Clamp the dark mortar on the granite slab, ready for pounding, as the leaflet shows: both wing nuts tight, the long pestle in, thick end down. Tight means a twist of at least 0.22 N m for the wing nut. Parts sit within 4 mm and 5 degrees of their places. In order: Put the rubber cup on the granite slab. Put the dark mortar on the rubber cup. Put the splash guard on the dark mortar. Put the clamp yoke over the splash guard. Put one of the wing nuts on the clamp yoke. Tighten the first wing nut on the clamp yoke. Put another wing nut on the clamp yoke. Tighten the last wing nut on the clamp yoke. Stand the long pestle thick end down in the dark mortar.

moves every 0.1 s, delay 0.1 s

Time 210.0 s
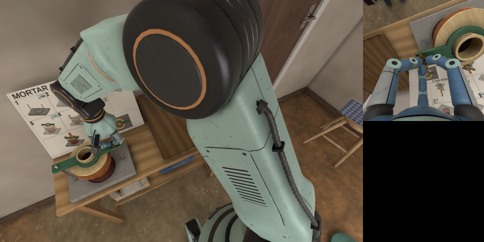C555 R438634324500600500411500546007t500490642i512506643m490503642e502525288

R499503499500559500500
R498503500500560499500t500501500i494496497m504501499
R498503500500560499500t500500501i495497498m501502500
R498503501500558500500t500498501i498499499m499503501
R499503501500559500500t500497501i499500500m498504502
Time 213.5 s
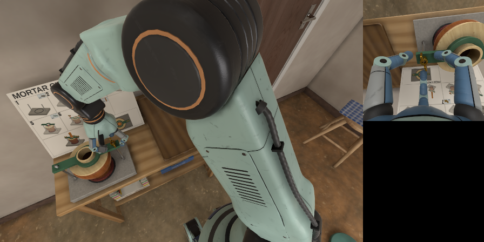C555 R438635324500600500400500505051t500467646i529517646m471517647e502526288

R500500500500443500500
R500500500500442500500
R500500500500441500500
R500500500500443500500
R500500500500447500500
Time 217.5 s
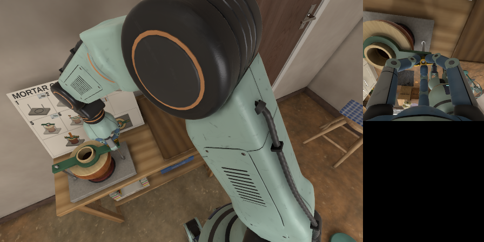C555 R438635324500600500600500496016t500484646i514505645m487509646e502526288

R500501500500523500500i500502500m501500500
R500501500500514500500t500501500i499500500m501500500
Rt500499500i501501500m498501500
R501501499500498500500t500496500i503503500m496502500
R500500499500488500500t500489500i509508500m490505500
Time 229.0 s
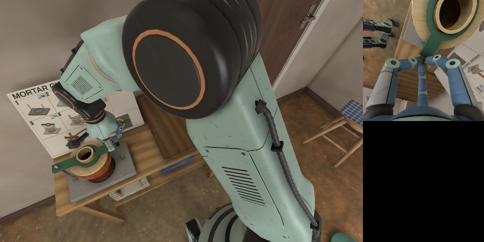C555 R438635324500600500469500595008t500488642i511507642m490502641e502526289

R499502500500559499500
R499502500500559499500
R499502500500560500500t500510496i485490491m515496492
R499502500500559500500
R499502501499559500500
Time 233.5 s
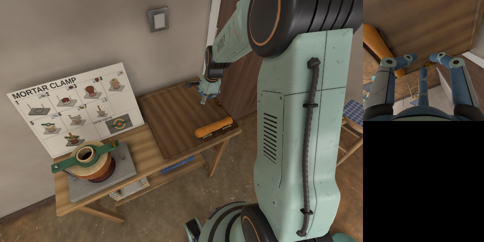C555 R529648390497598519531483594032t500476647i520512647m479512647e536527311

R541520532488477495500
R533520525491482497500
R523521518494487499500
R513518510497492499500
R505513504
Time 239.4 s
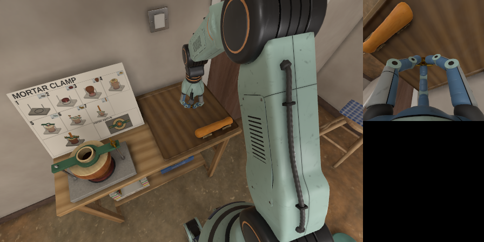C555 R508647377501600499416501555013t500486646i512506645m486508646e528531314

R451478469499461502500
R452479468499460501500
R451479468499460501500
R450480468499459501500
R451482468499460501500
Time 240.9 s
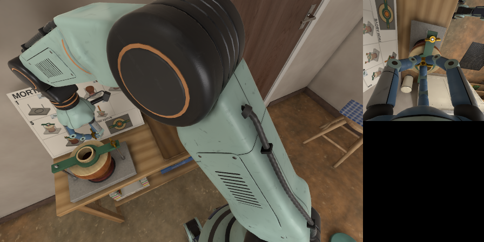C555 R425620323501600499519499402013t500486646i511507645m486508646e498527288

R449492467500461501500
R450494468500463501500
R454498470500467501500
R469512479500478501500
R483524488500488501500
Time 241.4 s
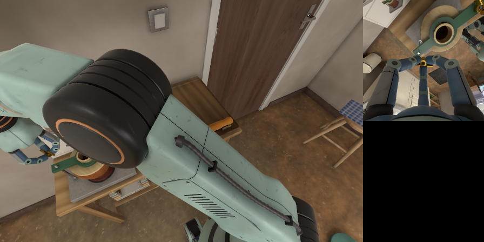C555 R398618305501600500577499436013t500486646i511507645m486508646e481539281

R494523496500495501500
R499516500
R500508501
R500502500i492498497m514491492
hold
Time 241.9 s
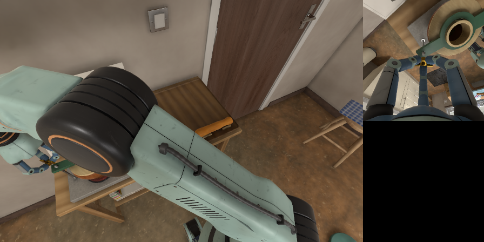C555 R395627304501600500581500442013t500486646i511507645m486508646e476544281

hold
hold
R500505501
R500510502
R500512502
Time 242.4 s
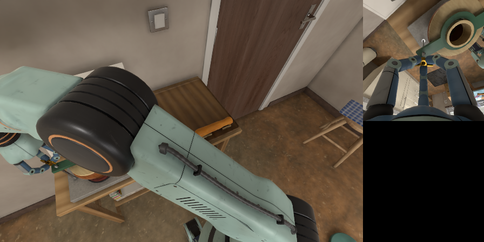C555 R395628304500600500581500441013t500486646i512507645m486508646e476544281

R500510501
R500507500
R500505499
R500504499
R500503499
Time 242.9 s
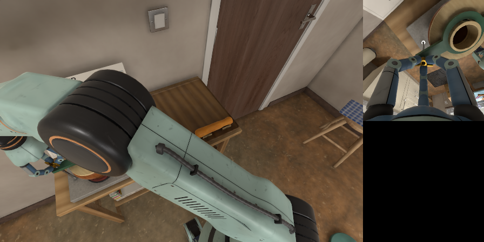C555 R395633304500600500581500441013t500486646i512507645m486508646e475546281

R500503499
hold
R500503500
R500503501
hold
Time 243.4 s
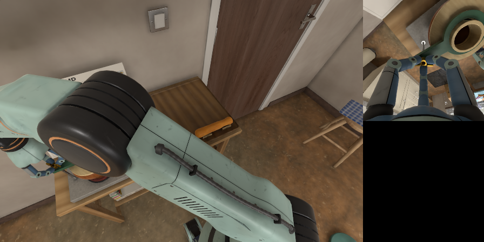C555 R395634304500600500581500441013t500486646i512507645m486508646e475546281

R500500500
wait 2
R500501500500502500500
R500501500500505500500
R500501500500516500500
R500501500500529500500
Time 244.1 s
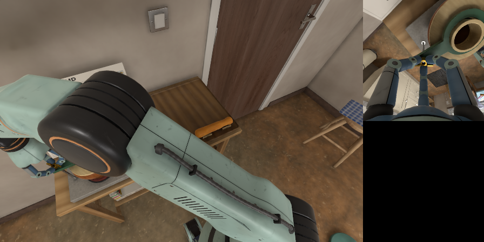C555 R395635304500600500579500439013t500486646i512507645m486508646e475546281

R501501500500542500500
R501501500500553500500
R500501500500557500500
R500501499500558500500
R500501499500558500500
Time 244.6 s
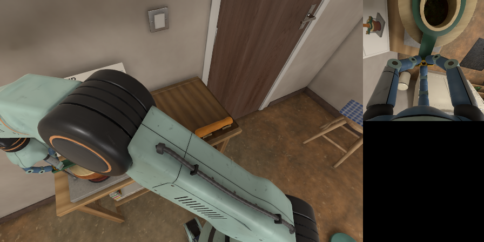C555 R396635304500600500508500400013t500486646i512507645m486508646e475546281

R500501500500558499500
R499501500500558499500
R499501499500558500500
R499501500500558500500t499509495i491499496m513489491
R499501500500558500500t499509496m512490492
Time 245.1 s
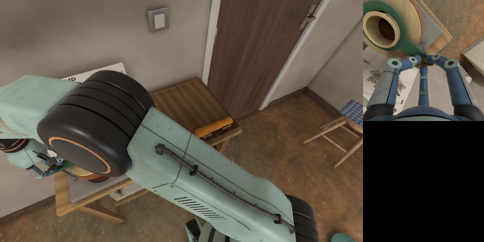C555 R395635303500600500414500449013t500486646i512506645m487508646e475546281

R499501500500558500500
R499501500500558500500
R499501500500559500500
R499501500500558500500
R499501501500558500500
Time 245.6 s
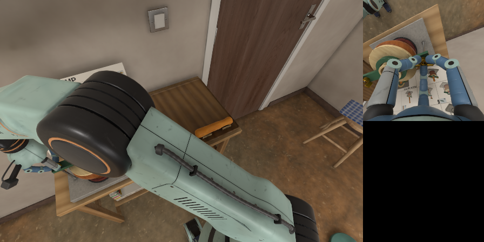C555 R395635303500600500416500555013t500486646i512506645m487508646e475546281

R499501501500558500500
R499501501500558500500
R500501501500558500500
R500501501500559500500
R500501501500558500500
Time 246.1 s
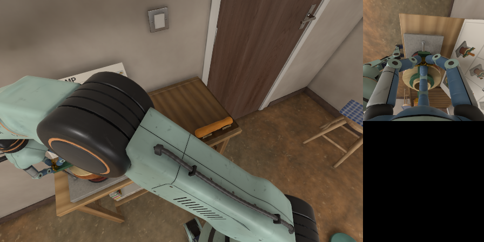C555 R395635303500600500512500599013t500486646i512506645m487508646e475547281

R500501501500558500500
R500501501500557500500
R500501501500553500500
R501500501500548500500
R501500501500538499500
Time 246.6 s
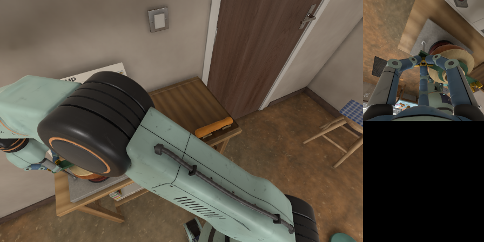C555 R395635304500600500593500536013t500486646i512507645m486508646e475547281

R500501501500528499500t499507497i493500498m509492495
R500501500500518500500t500502499i498500499m503497498
R500501500500509500500t500499500i501500500m499501500
R500501500500501500500t500497500i503502500m498501500
R500501500500493500500t500495500i504503500m496502500
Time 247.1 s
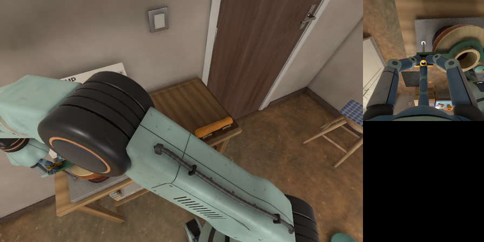C555 R395635304500600500599500489015t500485646i513506645m485509646e475547281

R500500500500482500500t500481500i516510501m485508500
R500500500500471500500t500483500i514509501
R500500500500457500500t500489500m491505500
R499500499500447501500
R499499499500442501500
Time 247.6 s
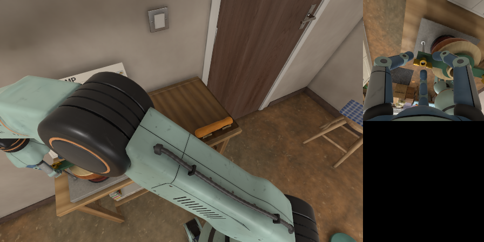C555 R395635304501600500594499533049t500467646i527516646m472516646e475547281

R500499499500442500500
R500500500500442500500
R500501500500442500500
R501500500500442500500
R501500499500442500500
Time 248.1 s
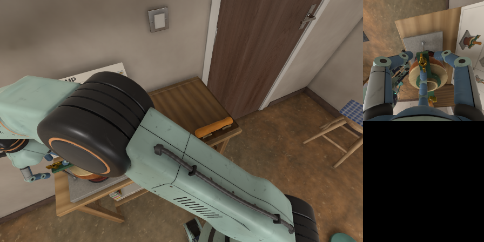C555 R395635304500600500513500599050t500467646i529517646m472516646e475547281

R500500499500442500500
R500500500500442500500
R500500500500442500500
R500500500500442500500
R500500500500442500500
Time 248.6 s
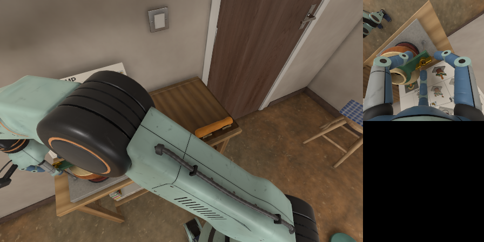C555 R395635303500600500417500555050t500467646i529517646m472516646e475546281

R500500501500442500500
R500500501500443500500
R500500500500443500500
R500499500500442500500
R500499500500442500500
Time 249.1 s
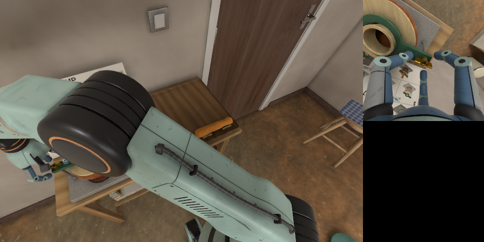C555 R395635304500600500413500450050t500467646i529517646m472516646e475546281

R500500500500442500500
R500500500500443500500
R500500500500447500500
R500500500500452500500t500505500i496497500m504498500
R500500500500462500500t500511500i490494500m509495500
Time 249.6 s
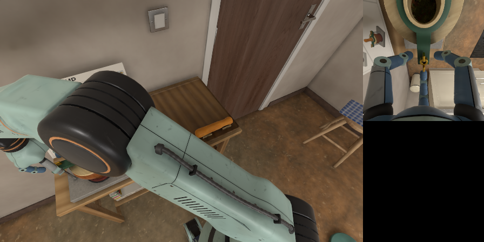C555 R395635304500600500503500400050t500467646i529517646m472516646e475546281

R500500500500473500500t500511500m509495500
R500500500500486500500t500511500i490494500m509494500
Rt500502499i497498499m503498499
Rt500505498i492496497m507496497
Rt500509496i488493494m512493494
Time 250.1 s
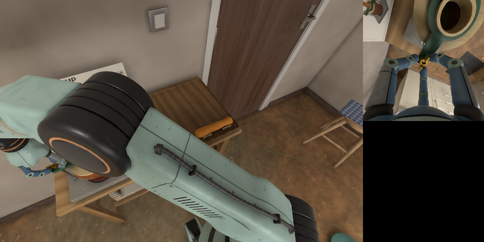C555 R395635304501600500545500411025t500481646i518510646m482510646e475547281

Rt500510496i487492494m513493494
Rm509494496
R500499501500502500500t500508496i490493494m509493495
R500499501500514500500t500512494i486490491m513490492
R500500501500528500500
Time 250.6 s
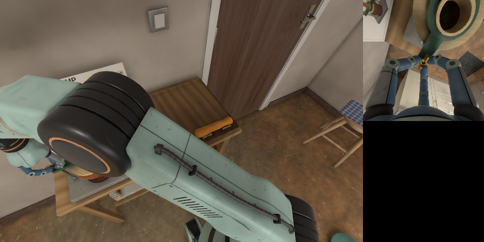C555 R395635303501600500544500410013t500485644i512508644m488508644e475547281

R500500501500543500500t500512495
R500500501500554500500t500511495
R500500501500558500500i487492493m511489493
R500500500500559500500t500509495i488493493m509489493
R500500501500559500500t500508496i489494494m508489494
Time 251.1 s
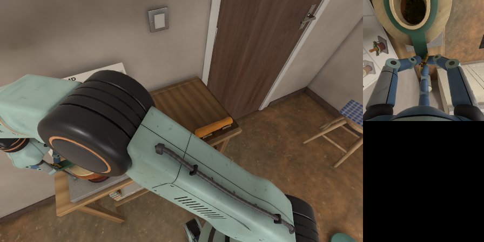C555 R395635304500600500464500407012t500486644i512507644m489509644e475546281

R500500501500558499500i490494494
R500500501500559499500t500507497i491495495m507490495
R500500501500559500500m506490495
R500500501500558500500
R501501501500558500500i492496496m505491496
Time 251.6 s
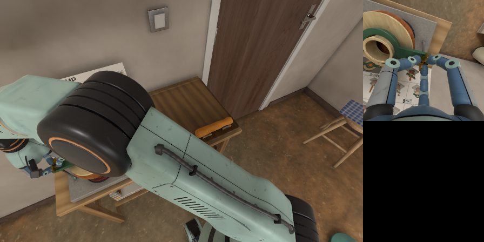C555 R395635303500600500400500491013t500485645i512507644m489509644e475546281

R501501501500559500500i493496496
R501500501500558500500t500507497m504491497
R501500500500558500500t500506497i494496497
R501501500500558500500m503492497
R501501500500558500500i495497497
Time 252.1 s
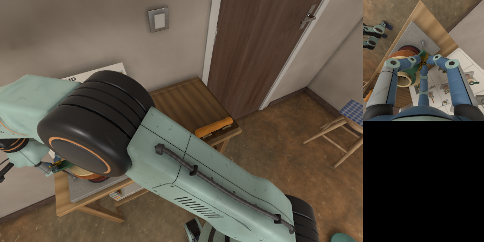C555 R395635304500600500448500585013t500485645i512507644m488508644e475546281

R501501500500558500500t500506497m502492497
R500501500500558500500
R500500500500559500500
R500500499500559500500t500507497m504492497
R500501499500557500500i494496497m505491496
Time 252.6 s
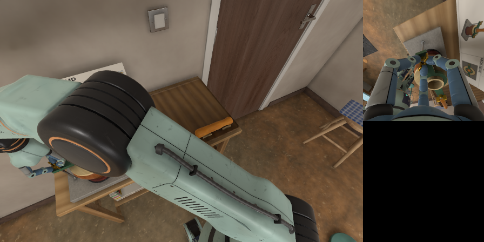C555 R395635304500600500554500584013t500485645i511508644m488508644e475546281

R500501499500553500500t500508497i494495497
R500500499500548500500
R499500500500538500500
R499501500500527500500t500506497i496497498m504494497
R499501500500517500500t500502499i499499499m501497499
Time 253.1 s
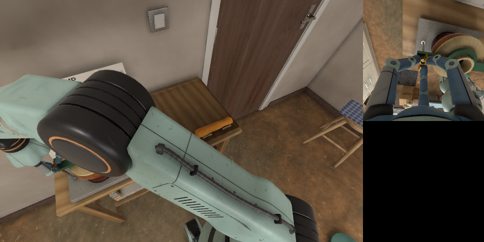C555 R395635304500600500600500507013t500485645i511507644m488508644e475546281

R499501500500510500500t500499500i501500500m499500500
R499501500500502500500t500496500i503501500m497501500
R499500500500493500500t500495500i504502500m495501500
R499500500500482500500t500484501i515508501m484507501
R500500500500471500500i518509502m482508502
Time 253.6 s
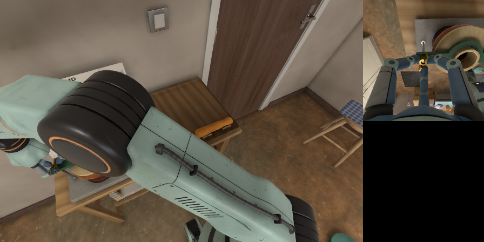C555 R395635304500600500600500494019t500481645i514509644m486510644e475546281

R500500500500457500500i518509502m488506502
R500500500500447500500i507503501m496502501
R500500500500443500500i500500501
R500500500500442500500i497498500
R500500500500442500500
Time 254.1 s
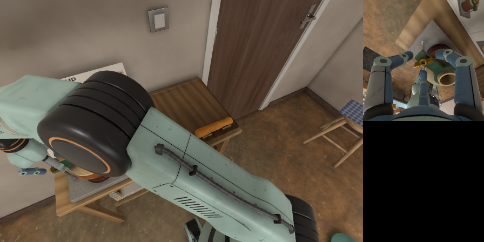C555 R395635304500600500571500570053t500467646i531518647m471517646e475546281

R500500500500442500500
R500500500500442500500
R500500500500442500500
R501500500500442500500
R500500500500443500500
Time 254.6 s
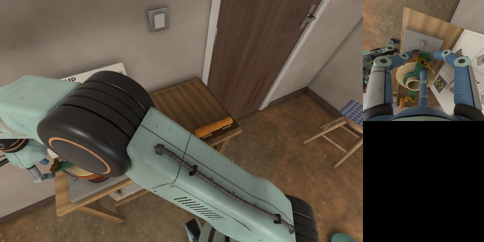C555 R395635304500600500468500595051t500467646i529517647m471517646e475546281

R500500500500443500500
R500501500500442500500
R500500500500441500500
R500500500500442500500
R500500500500442500500
